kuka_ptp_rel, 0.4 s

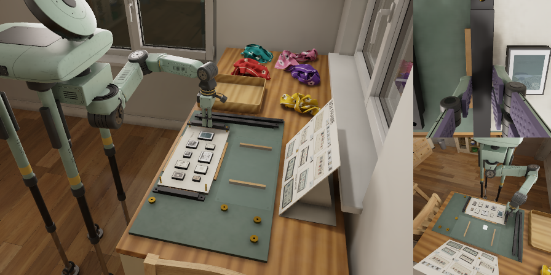R joints -96 100 81 115 77 94 -21, 573 261 72, 0 0 -100, 1 -100 0, 21. Torso joints 619. Base. Camera 909 -988 922, -22 78 -59, 97 26 -2

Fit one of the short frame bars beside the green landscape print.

PTP_REL {A1 -0.09, A2 -1.06, A3 1.74, A4 0.43, A5 1.70, A6 -1.18, A7 0.04}
GRIP(12.6)
